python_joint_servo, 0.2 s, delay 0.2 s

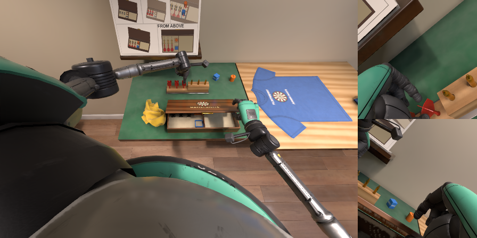R joints 6 39 -43 111 -28 -24 64, 472 -63 155, 57 27 -78, 71 33 63, 15, tips 15 25 125, 15 68 125, 6 43 74, -10 40 66, -21 39 60. L joints 55 33 -71 67 28 -60 70, 613 237 95, 0 0 -100, -91 -41 0, 10, tips 15 -29 125, 15 -65 126, 6 -43 75, -10 -40 66, -21 -39 59. Torso joints 414. Base. Head 24 59. Camera 64 27 636, 46 21 -86, 41 -91 0
right.servo_j([0.112, 0.681, -0.755, 1.941, -0.496, -0.418, 1.113])
right.gripper.move(0.015)
right.move_thumb(0.015, 0.025, 0.125)
right.move_index(0.015, 0.068, 0.125)
right.move_middle(0.006, 0.043, 0.074)
right.move_ring(-0.010, 0.040, 0.066)
right.move_little(-0.021, 0.039, 0.060)
left.servo_j([0.959, 0.573, -1.243, 1.173, 0.488, -1.049, 1.223])
left.gripper.move(0.010)
left.move_thumb(0.015, -0.029, 0.125)
left.move_index(0.015, -0.065, 0.126)
left.move_middle(0.006, -0.043, 0.075)
left.move_ring(-0.010, -0.040, 0.066)
left.move_little(-0.021, -0.039, 0.059)
torso.move(0.414)
base.move(0.000, 0.000, 0.000)
head.move(0.418, 1.037)

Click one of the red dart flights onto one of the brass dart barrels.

right.gripper.move(0.013)
right.move_thumb(0.015, 0.027, 0.124)
right.move_index(0.015, 0.069, 0.125)
right.move_middle(0.006, 0.043, 0.075)
right.move_little(-0.020, 0.039, 0.060)
left.servo_j([0.930, 0.524, -1.249, 1.072, 0.457, -0.975, 1.229])
left.gripper.move(0.000)
left.move_thumb(0.015, -0.037, 0.125)
left.move_index(0.016, -0.055, 0.126)
head.move(0.417, 1.036)
